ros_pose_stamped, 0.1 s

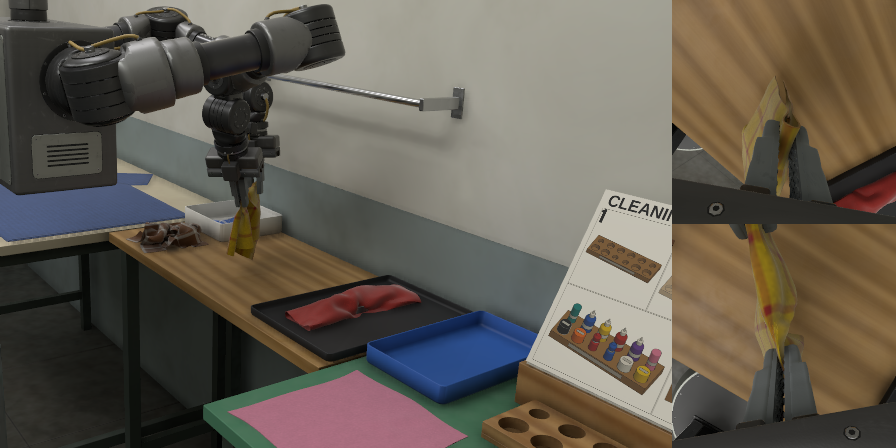R 460 -60 177, 31 18 -93, 67 -74 8, 4. L 543 15 178, 1 -11 -99, 67 -74 9, 10. Base. Camera -415 -1451 598, 61 74 -27, 78 -62 5
right_pose: {position: {x: 0.4596, y: -0.0602, z: 0.1772}, orientation: {x: -0.915, y: -0.360, z: -0.180, w: 0.030}}
right_gripper: {position: 0.0036}
left_pose: {position: {x: 0.5432, y: 0.0148, z: 0.1785}, orientation: {x: 0.932, y: 0.358, z: -0.017, w: 0.052}}
left_gripper: {position: 0.0099}
base: {forward: 0.0000, left: 0.0000, turn_left: 0.000}

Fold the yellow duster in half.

right_pose: {position: {x: 0.4600, y: -0.0603, z: 0.1774}, orientation: {x: -0.907, y: -0.380, z: -0.179, w: 0.030}}
right_gripper: {position: 0.0000}
left_pose: {position: {x: 0.5400, y: 0.0204, z: 0.1783}, orientation: {x: 0.924, y: 0.377, z: -0.016, w: 0.055}}
left_gripper: {position: 0.0056}
